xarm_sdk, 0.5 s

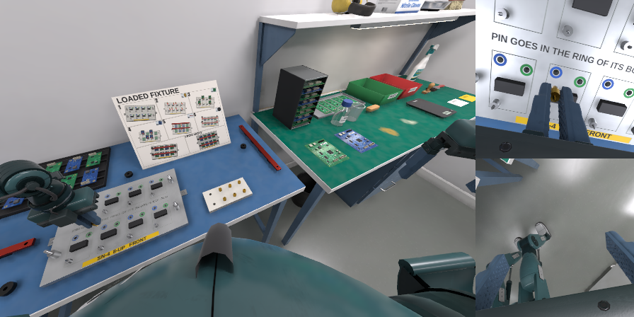R 266 -446 269, 0 0 -100, -39 -92 0, 110. L 342 395 72, 0 0 -100, 35 -94 0, 11. Base. Camera 109 -8 533, 70 -7 -72, -10 -99 0
right.set_servo_cartesian([265.8, -445.6, 268.8, 179.7, 0.1, -22.8])
right.set_gripper_position(850)
left.set_servo_cartesian([342.1, 395.5, 71.9, 180.0, 0.2, 20.2])
left.set_gripper_position(83)
base.move(0.0, 0.0, 0.0)

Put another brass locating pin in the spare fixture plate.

right.set_servo_cartesian([266.0, -445.8, 268.7, 179.8, 0.2, -22.8])
left.set_servo_cartesian([330.9, 434.6, 49.3, 180.3, 0.5, 19.7])
left.set_gripper_position(0)
base.move(-0.2, 0.1, 0.0)
